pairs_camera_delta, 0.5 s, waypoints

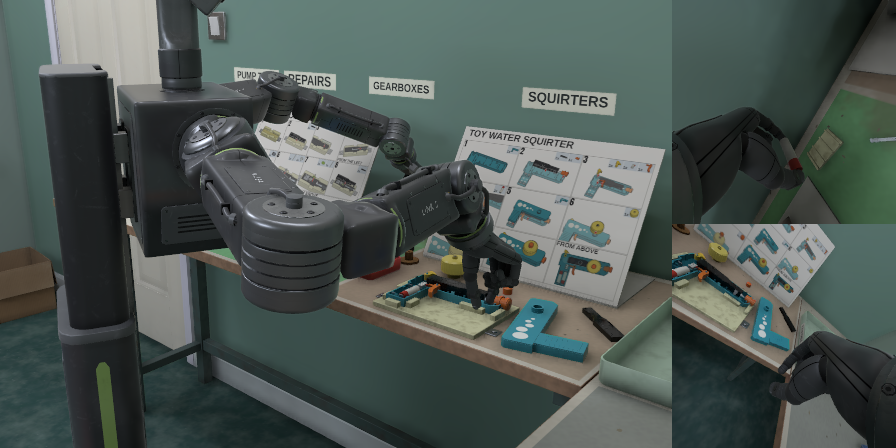R 210 106 983, 0 96 29, 80 -17 57, 6, tips 12 26 104, 13 53 105, 6 36 62, -9 34 55, -18 33 50. L 190 -64 1747, -17 84 51, -80 18 -58, 29, tips 13 -10 104, 13 -67 105, 6 -37 53, -8 -35 48, -18 -34 43. Base. Camera 1323, -1 -96 -29

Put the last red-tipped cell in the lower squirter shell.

R: position x=+0 y=+0 z=+0 grip=-1 thumb thumb_x=+0 thumb_y=-1 thumb_z=+0 index index_x=+0 index_y=+0 index_z=+0 middle middle_x=+0 middle_y=+0 middle_z=+0 ring ring_x=+0 ring_y=+0 ring_z=+0 little little_x=+0 little_y=+0 little_z=+0 | L: position x=-10 y=+13 z=-79 rotation rx=-6.8 ry=+28.5 rz=+9.3 grip=-15 thumb thumb_x=+1 thumb_y=-12 thumb_z=-2 index index_x=+1 index_y=+13 index_z=-2 middle middle_x=+0 middle_y=+0 middle_z=+0 ring ring_x=+0 ring_y=-1 ring_z=-1 little little_x=+0 little_y=+0 little_z=+0 | base forward=+0 left=+0 turn_left=+0.0
